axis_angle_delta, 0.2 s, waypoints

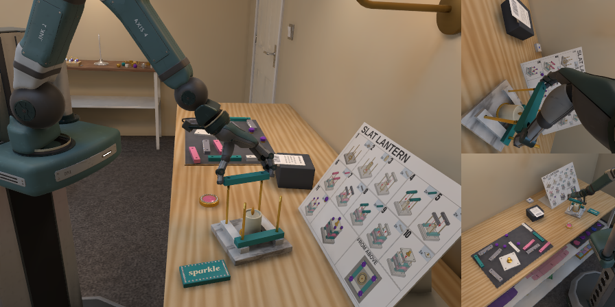R 535 154 154, 33 -28 -90, 66 75 0, 96, tips 15 -21 118, 21 113 120, 4 111 123. Base. Camera 793 -585 545, -35 85 -39, 92 40 5

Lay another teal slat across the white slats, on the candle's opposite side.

position: 0.0 0.0 -0.6; rotation: 0.75 -0.06 -0.65 0.2; thumb: 0.0 0.2 0.1; index: 0.0 -0.2 0.1; middle: 0.0 -0.4 0.1
base: 0.0 0.0 0.0
